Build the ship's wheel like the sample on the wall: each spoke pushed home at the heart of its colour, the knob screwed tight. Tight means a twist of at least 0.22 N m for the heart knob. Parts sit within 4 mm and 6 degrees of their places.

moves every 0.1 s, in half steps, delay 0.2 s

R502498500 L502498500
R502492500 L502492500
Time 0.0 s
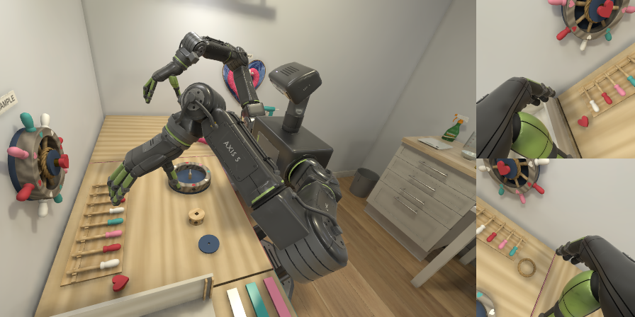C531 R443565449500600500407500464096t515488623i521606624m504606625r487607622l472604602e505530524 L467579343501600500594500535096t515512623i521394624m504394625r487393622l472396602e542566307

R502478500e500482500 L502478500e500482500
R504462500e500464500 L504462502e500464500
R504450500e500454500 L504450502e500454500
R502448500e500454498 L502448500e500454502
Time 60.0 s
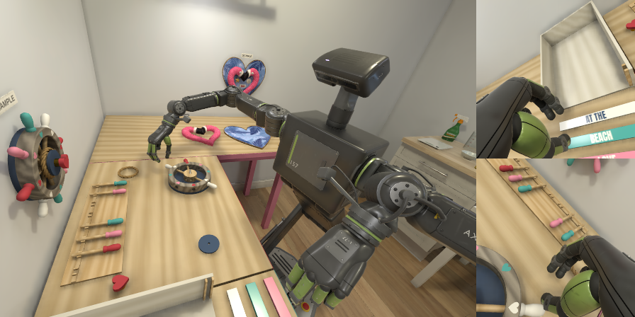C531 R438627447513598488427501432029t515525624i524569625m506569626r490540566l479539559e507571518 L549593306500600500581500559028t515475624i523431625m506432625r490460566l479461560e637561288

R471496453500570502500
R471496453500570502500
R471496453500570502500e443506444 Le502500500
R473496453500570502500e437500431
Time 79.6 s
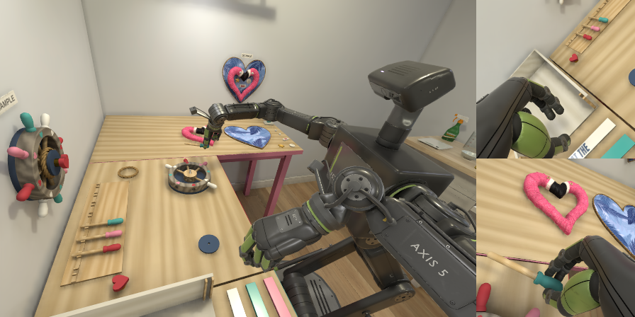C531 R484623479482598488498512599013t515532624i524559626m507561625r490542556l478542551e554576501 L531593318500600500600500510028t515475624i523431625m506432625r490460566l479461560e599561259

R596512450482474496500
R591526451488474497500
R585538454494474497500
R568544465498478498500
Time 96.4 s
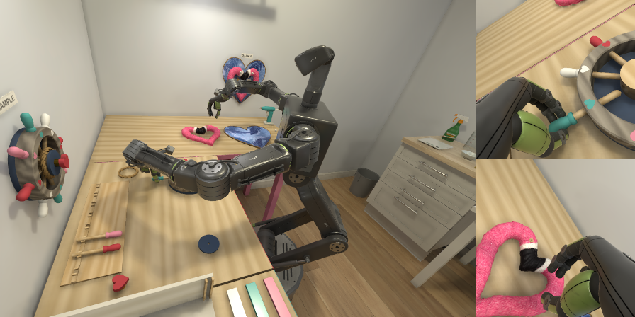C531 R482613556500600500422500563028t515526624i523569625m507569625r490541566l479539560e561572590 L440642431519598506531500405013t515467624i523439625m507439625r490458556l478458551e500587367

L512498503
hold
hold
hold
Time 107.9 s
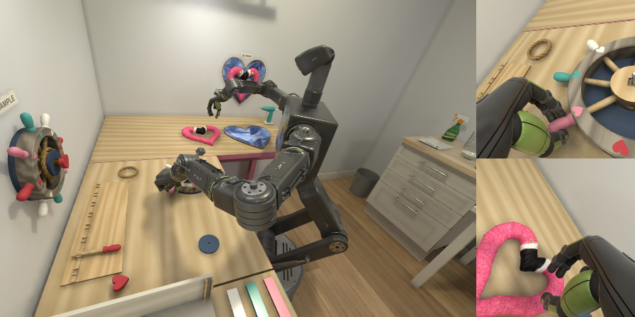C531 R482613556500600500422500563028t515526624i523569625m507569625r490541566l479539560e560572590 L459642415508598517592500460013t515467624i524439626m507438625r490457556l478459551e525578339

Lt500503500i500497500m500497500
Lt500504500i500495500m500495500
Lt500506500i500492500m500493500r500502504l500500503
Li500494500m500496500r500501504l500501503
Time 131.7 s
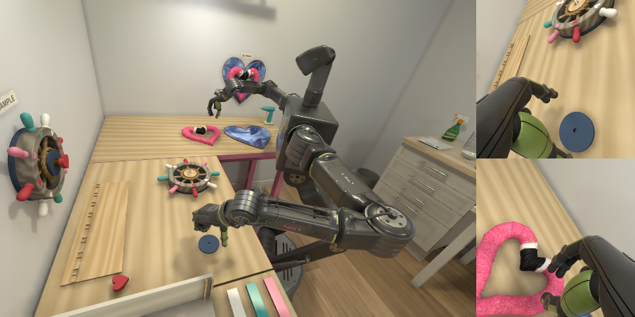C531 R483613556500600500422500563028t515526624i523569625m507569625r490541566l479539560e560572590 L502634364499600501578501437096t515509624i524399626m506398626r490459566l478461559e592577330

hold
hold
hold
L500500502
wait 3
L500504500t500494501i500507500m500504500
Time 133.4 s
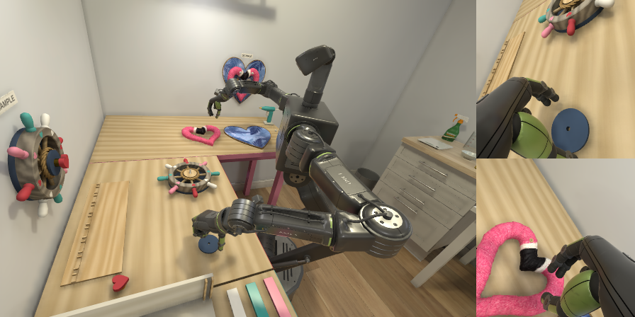C531 R483613556500600500422500563028t515526624i523569625m507569625r490541566l479539560e560572590 L502642364499600501577501436079t516500625i523407626m506404625r490460565l479461559e590577330

L500508502t499504499i500498500
L502504500t499506499i500497499r500500502l500500502
Lt500506499
Lt500505499
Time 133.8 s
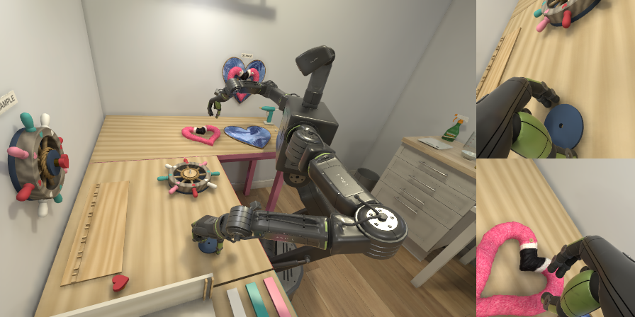C531 R483613556500600500422500563028t515526624i523569625m507569625r490541566l479539560e560572590 L502647364499600500577501437074t515496625i524408626m506407626r490460565l479461559e589577329

Lt500499499i500505500m500505500
Lt500496500
Lt500494500i500505500m500505500
Lt500493500i500505500m500505500
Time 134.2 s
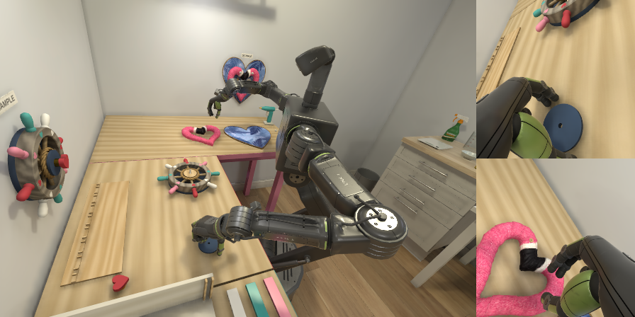C531 R483613556500600500422500563028t515526624i523569625m507569625r490541566l479539560e560572590 L502647364499600500577501436080t515501624i524406625m506406625r490460566l479461559e589577329

Li500505500m500505500
L500502500t500493500i500505500m500505500
Lt500493500i500505500m500505500
Li500505500m500505500
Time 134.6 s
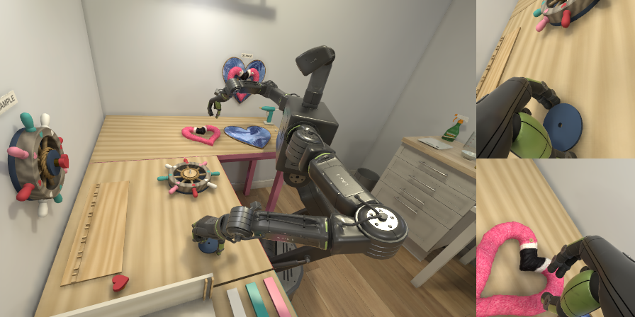C531 R483613556500600500422500563028t515526624i523569625m507569625r490541566l479539560e560572590 L502647364499600500577501437070t515497624i524414625m506411625r490460566l479461559e589577329

Lt500498501i500501500m500505500
Lm500505500
Lt500497501m501500500
Lt500492500i500503500m500501500
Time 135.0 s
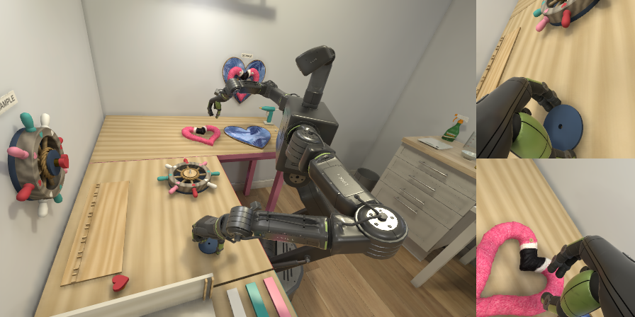C531 R483613556500600500422500563028t515526624i523569625m507569625r490541566l479539560e560572590 L502647364499600500577501437064t515495624i524417625m506416625r490460566l479461559e589577329

Lt501487500i500505500m500503500r500500497l500500498
Lt501485499i499506499m500505499l501500497
L500500500t501486500i499506500r500500497
L500492500m500505499r500500497l501499498
L500480502r500500497l501500498
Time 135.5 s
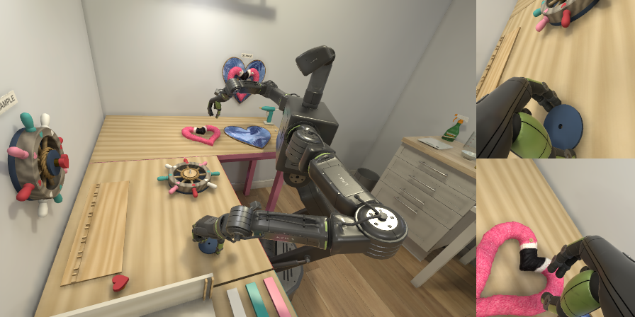C531 R483613556500600500422500563028t515526624i523569625m507569625r490541566l479539560e560572590 L502647364499600500577501436062t515494624i524417625m506416625r490460564l479461558e589577329

L499456506t500488500l500500498
L497434514r500500497l500500498
L486418539e488500497
L475410566r500499497l500499498e463500490
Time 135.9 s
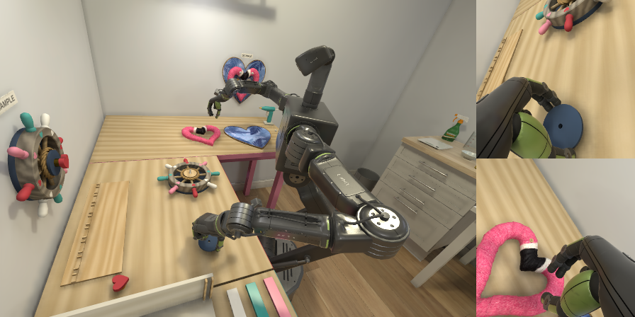C531 R482613556500600500422500563028t515526624i523569625m507569625r490541566l479539560e560573590 L502642364499600500577501436062t515493625i524417626m506416625r490460561l479460555e590577330

L463418587e431496485
L460436600500500498500
L456450610r499499499l500499498
L456464614
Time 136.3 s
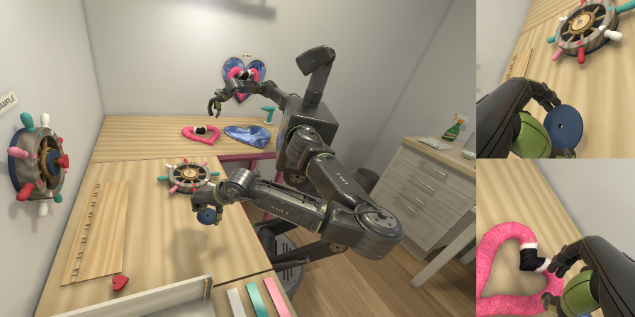C531 R483613556500600500422500563028t515526624i523569625m507569625r490541566l479539560e560572590 L497624377499600500577501436062t515493625i524417626m506416625r490459558l479459553e582576328

L456484616
L456504616500500498500r500499499
L456524616
L456538614
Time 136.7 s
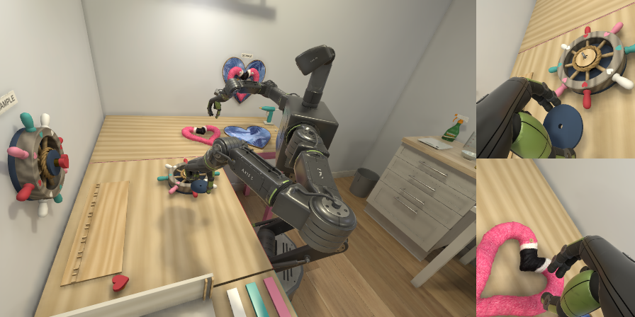C531 R482613556500600500422500563028t515526624i523569625m507569625r490541566l479539560e560572590 L487617401500600499577500436062t515493625i524417626m506416625r490458557l478458551e554572328

L458542612e374500571
L461538609
L466526593
L475516572
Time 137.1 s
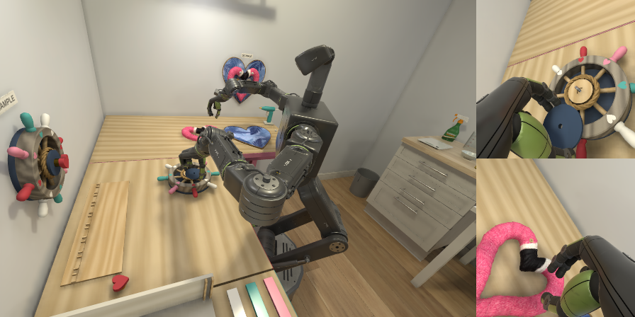C531 R482613556500600500422500563028t515526624i523569625m507569625r490541566l479539560e560572590 L476625429501600499577499436062t515493625i524417626m506416625r490458556l478458551e518572344

L486506539
hold
hold
hold
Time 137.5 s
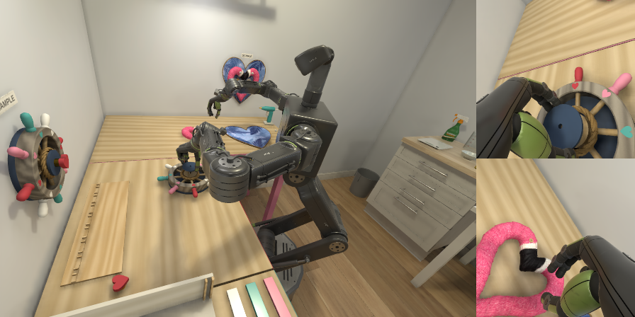C531 R482613556500600500422500563028t515526624i523569625m507569625r490541566l479539560e560572590 L471629442501600499577499436062t515493625i524417626m506416625r490458556l478458551e509573352

hold
hold
hold
hold
L502498496
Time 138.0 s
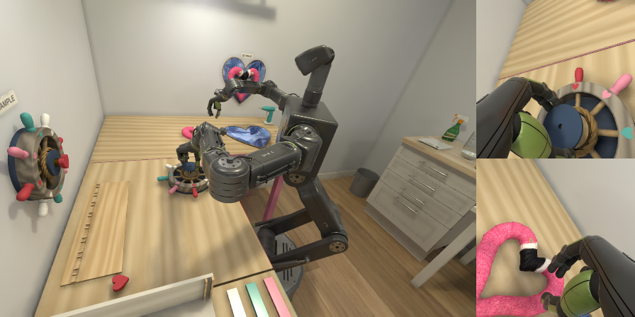C531 R482613556500600500422500563028t515526624i523569625m507569625r490541566l479539560e560572590 L471629442501600499577499437062t515493625i524417626m506416625r490458556l478458551e509573352

hold
hold
hold
L502504502
L502510504502500502500
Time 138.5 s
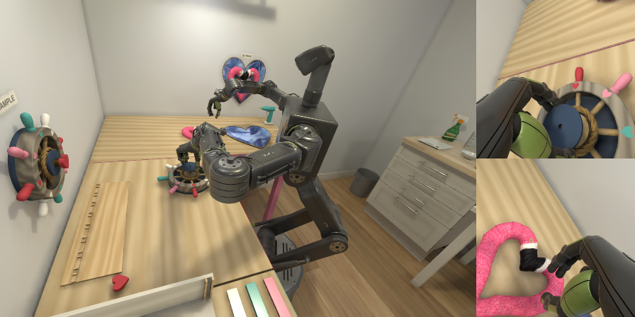C531 R482613556500600500422500563028t515526624i523569625m507569625r490541566l479539560e560572590 L471629442500600499577499436062t515493625i524417626m506416625r490458556l478458551e509573352

L502512502
L504512500
L504510498
L502506500
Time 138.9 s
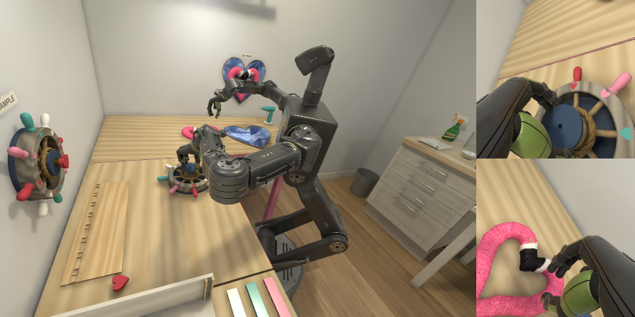C531 R482613556500600500422500563028t515526624i523569625m507569625r490541566l479539560e560572590 L471631442500600500577500436062t515493625i524417626m506416625r490458556l478458551e509574352

hold
hold
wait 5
L502502498
L502506498
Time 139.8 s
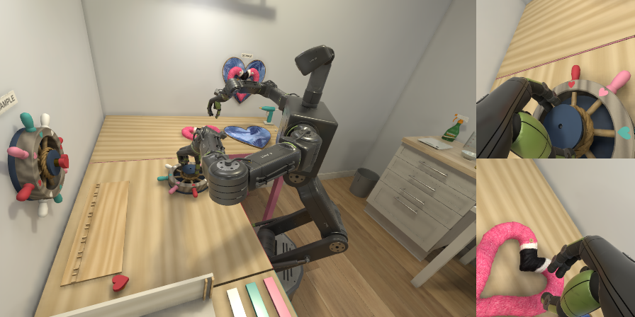C531 R482613556500600500422500563028t515526624i523569625m507569625r490541566l479539560e560572590 L471633443500600500577500437062t515493625i524417626m506416625r490458556l478458551e509575352

L502512498
L502512500
L502510500
L502506498
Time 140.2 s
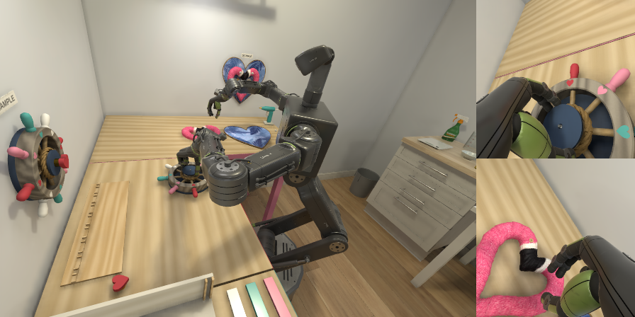C531 R482613556500600500422500563028t515526624i523569625m507569625r490541566l479539560e560572590 L471635442500600500577500437062t515493625i524417626m506416625r490458556l478458551e509576352

hold
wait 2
Rt500498500i500501500m500502500 Lt501494500i500503500m500503500
Lt501500500i500501500m500501500
Lt500502500i500498500m500498500
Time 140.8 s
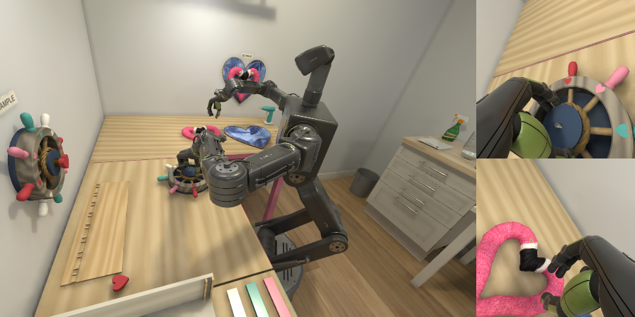C531 R482613556500600500422500563028t515526624i523569625m507569625r490541566l479539560e560572590 L471636442500600500577500437062t514493625i524417626m506416625r490458556l478458551e509577353

Lt500504500i500496500m500496500
Lt500508500i500489500m500489500r500501502l500501501
Lt500506500r500503503l501503503
Lt500503500i500494500m500494500r500501506l501502505
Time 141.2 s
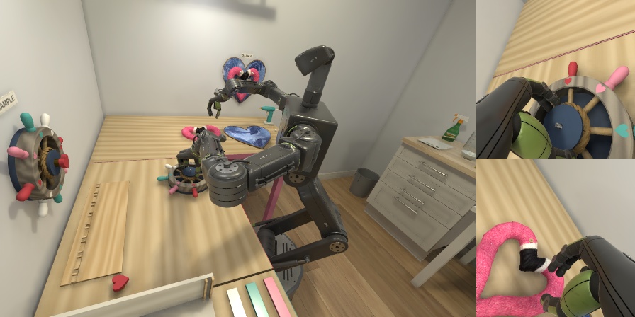C531 R482613556500600500422500563032t515524624i523570625m507571625r490541566l479539560e560572590 L471636442500600500577500437066t515496625i524415626m506414625r490458556l478458551e509577353

Lr500501504
R502500482502494504500 L502490500r500500503
R501504452507482513500 L502478500r500500502l500499503
R494508421512468521500e477504490 L501464488500498500500r500500502e505478494
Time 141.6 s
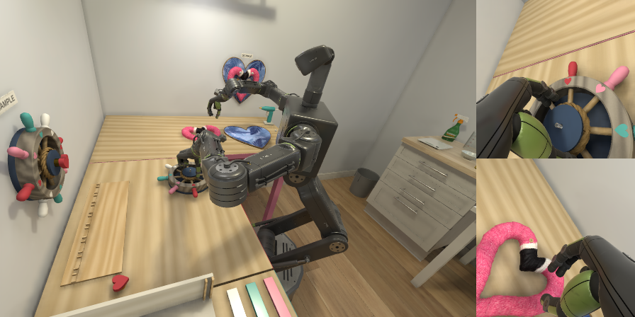C531 R482613556500600500422500563032t515524624i523570625m507571625r490541566l479539560e560572590 L471636442500600500577500437081t515501625i524406626m506405625r490460561l479461555e509577353

R482512398515458528500 L497454470500496500500r500500502e518470478
R473514387515452532500 L490458439500492500500r500500502l500500501
R469516386513450533500 L484474406500490500500r500500502
R471516386508450535500 L481486388500488500500r500500502l500501501
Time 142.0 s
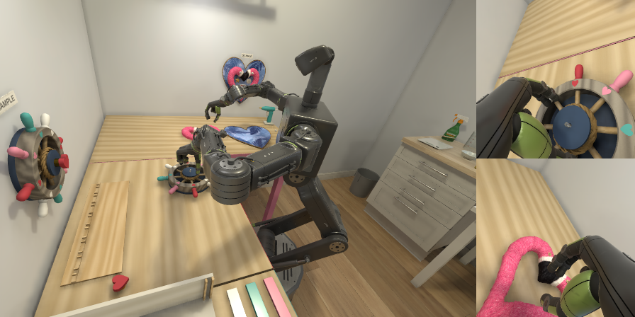C531 R479615538482598507410480539032t515524624i523570625m507571625r490541566l479539560e553575587 L471628438500600500579500438080t515501625i524406626m506405625r490460564l478460558e514572348

R480516385504450537500e466538478 L480494381500488500500
R496518387500452536500e474540481 L480498381500486500500
R513518389498452536500e482546482 L480498381500486500500
R529516392497454532500e486546482 L480498381498488500500
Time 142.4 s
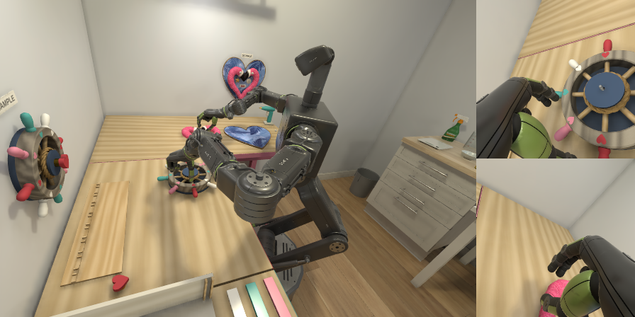C531 R472618516458591503410458507032t515524624i523570625m507571625r490541566l479539560e547581583 L467626417500600500583500445080t515501625i524406626m506405625r490460566l478461559e527572338

R541516396493456525500e488546481 L480498383498488500500
R547514396494456516500e484538478 L480498383500486500500
R549516398497458506500e474528475 L482498384500486500500
R546522400498458502500e471524471 L482498384498488500500
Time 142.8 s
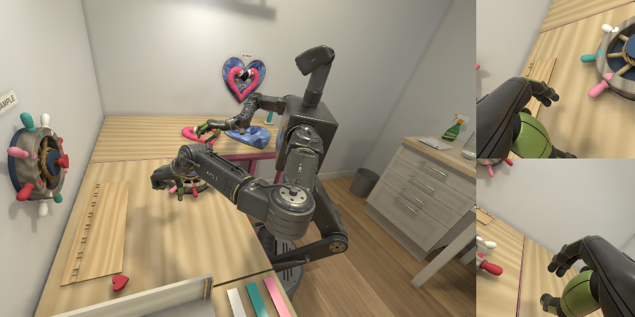C531 R477622491440579483424438479032t515524624i523570625m507571625r490541566l479539560e543591579 L462626391500600500588500453080t515501625i524406626m506405625r490460566l478461559e542572331

R542536404498456500500e471528467 L480498383498488500500
R532542421500460500500e477524471 L480496383500486500500
R519538448500470500500e486520478 L482498384500486500500
R509524473498482500500e493512487 L482500386498488502500
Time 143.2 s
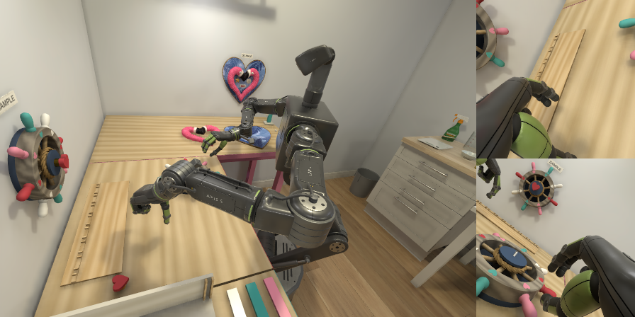C531 R488629465449577461438436454032t515524624i523570625m507571625r490541566l479539560e535599570 L457626362500600500593500463080t515501625i524406626m506405625r490460566l478461559e551573328

R505510490 L481508388498488502500
R502500500 L484516400498488500500
L488524420498490500500
L493520449498492500500
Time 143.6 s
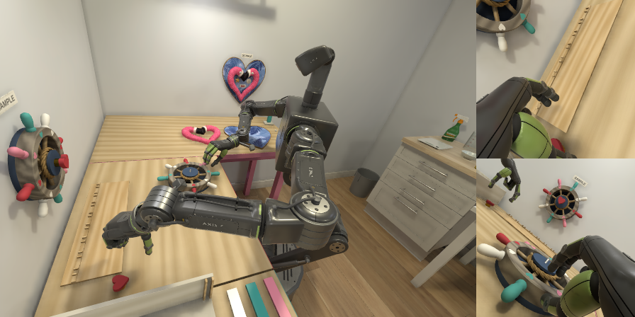C531 R490634459453577456444436448032t515524624i523570625m507571625r490541566l479539560e534600569 L453627339500600501596500471080t515501625i524406626m506405625r490460566l478461559e550573328

L498508480
hold
hold
hold
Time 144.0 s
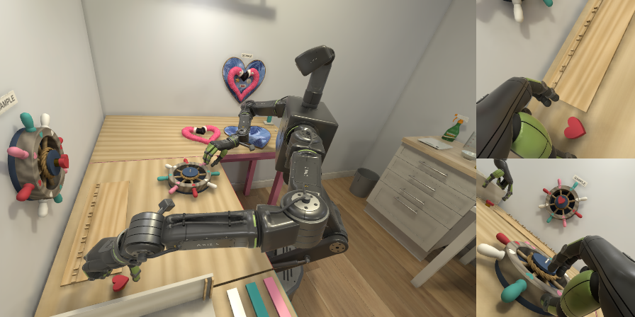C531 R490634459453577456444436448032t515524624i523570625m507571625r490541566l479539560e534600569 L450631327501600500597499477080t515501625i524406626m506405625r490460566l478461559e547573329

hold
hold
L502498504
hold
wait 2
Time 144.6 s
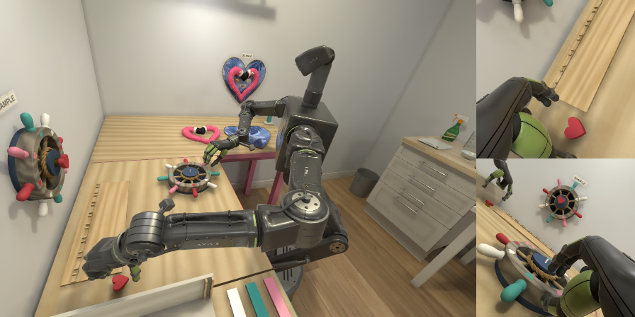C531 R490634459453577456444436448032t515524624i523570625m507571625r490541566l479539560e534600569 L450631327500600500597500477080t515501625i524406626m506405625r490460566l478461559e547573329

L502498502t500489500i500510500m500512500
L502502502
L502506502500502502500t500490500i500510500m500511500
L500508502t500497500i500503500
L500508500500502500500t500497500i500503500
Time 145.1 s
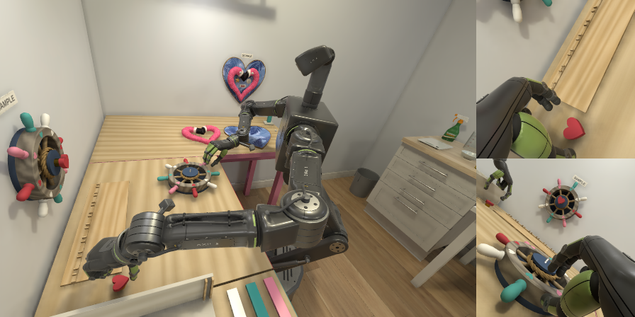C531 R490634459453577456444436448032t515524624i523570625m507571625r490541566l479539560e534600569 L450632327500600500597500476060t515491625i524415626m506417625r490460566l478461559e547573329

L500508502
L502508502t500499500i500500499m500502500
L502508502500502500500t501495499i500503499m500504499r500500498l501500499
L502510502t500498500i500501500m500501500r500499500l501500500
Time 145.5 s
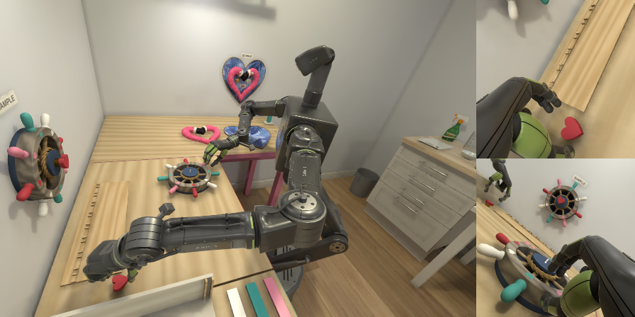C531 R490634459453577456444436448032t515524624i523570625m507571625r490541566l479539560e534600569 L450635327500600500597500475055t515489625i524418626m506418626r490460566l478461559e546574329

L500514502t500499500m500499500r500500501
L500524502t500502500r500500501l500500501
L502536502
L504532502m500499500
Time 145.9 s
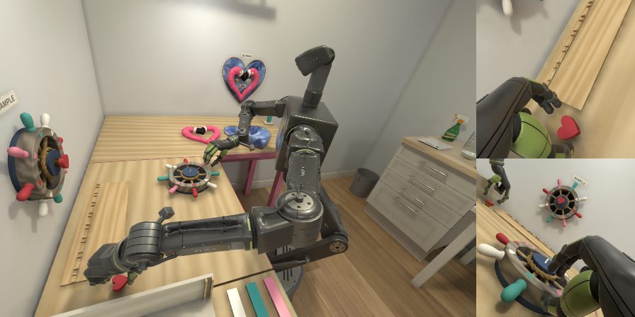C531 R490634459453577456444436448032t515524624i523570625m507571625r490541566l479539560e534600569 L449638327500600500597500474052t515487624i524419626m506420625r490460566l479461559e545574330

L502520500
L502508500
hold
hold
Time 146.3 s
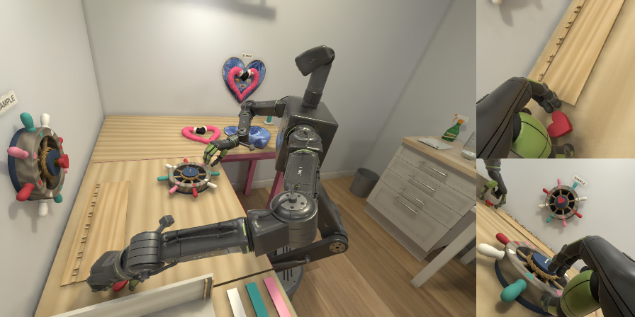C531 R490634459453577456444436448032t515524624i523570625m507571625r490541566l479539560e534600569 L450645327500600500597500474054t515488624i524419626m506419625r490460566l479461560e544575330

hold
Lt500495500i500505500m500505500
hold
Lt500495500i500505500m500505500
Lt500496500i500506500m500505500
Lt500496500i500506500m500505500
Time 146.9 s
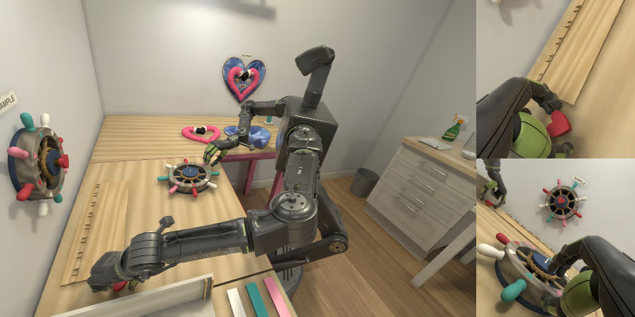C531 R490634459453577456444436448032t515524624i523570625m507571625r490541566l479539560e534600569 L450645327500600500597500474047t515485624i524422626m506422625r490460566l479461560e544575330

L502498502t500496500i500506500m500505500
Lt500496500i500506500m500505500
Lt500496500i500506500m500505500
Lt500496500i500506500m500505500
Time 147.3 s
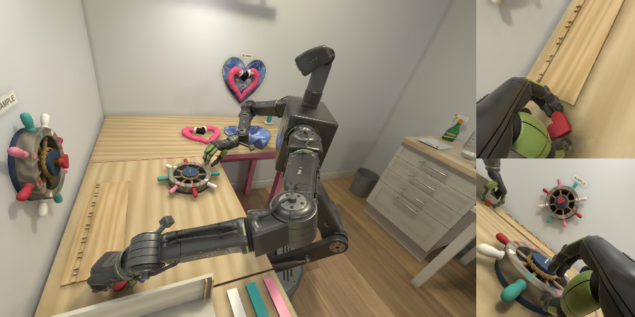C531 R490634459453577456444436448032t515524624i523570625m507571625r490541566l479539560e534600569 L450645327500600500597500474037t515480624i524429626m506428625r490460566l479461560e544575330

Lt500501500i500501500m500505500
Lm500505500
Lm500505500
Lt500494499i499505499m500501499
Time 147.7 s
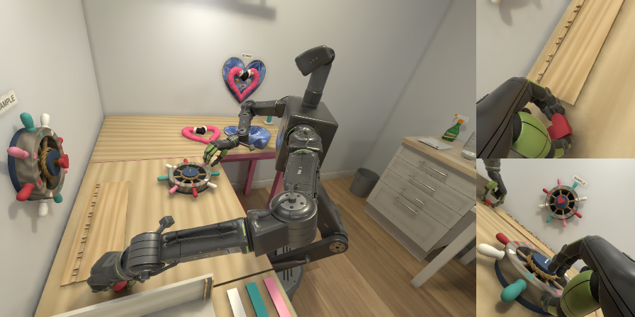C531 R490634459453577456444436448032t515524624i523570625m507571625r490541566l479539560e534600569 L450645327500600500597500474031t515479625i524433626m506434625r490460566l479461560e543575330

Lt500488498i499507498m500502498r500500498l500500498
Lt500487498r500500497l501500497
L502496502t501487498i499507499m500503499
L502490502i499508498r500500497l501499497
